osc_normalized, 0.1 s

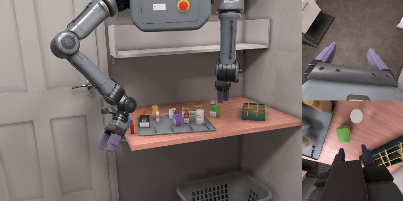R 386 -258 107, 0 0 -100, 83 -56 0, 53. L -204 271 53, -59 33 -74, 70 67 -26, 94. Base. Camera -1236 -111 536, 95 17 -25, 16 -99 -4

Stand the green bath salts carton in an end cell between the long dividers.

[0.004, 0.077, -0.009, 0.002, 0.003, -0.039, -0.12, 0.000, 0.000, 0.000, 0.000, 0.000, 0.000, -1.00, 0.000, 0.000, 0.000]
